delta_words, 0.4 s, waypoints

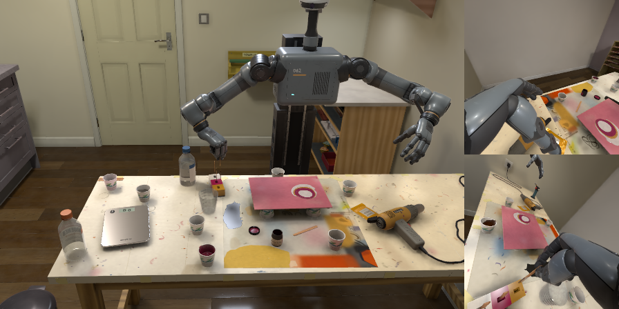R -41 738 1326, 11 99 3, 79 -7 -60, 0, tips 16 41 123, 24 52 124, 6 45 64, -13 42 57. L 634 629 1215, -61 79 6, 10 0 100, 96, tips 17 13 122, 29 -106 123, 6 -107 125, -18 -107 121. Base. Camera 1683, 1 48 88, 100 -1 0

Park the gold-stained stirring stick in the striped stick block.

R left 6 down 1 near 2 tipnear 1 cw 1 tipleft 1t503510496i499490496m500500500r500499500 L right 0
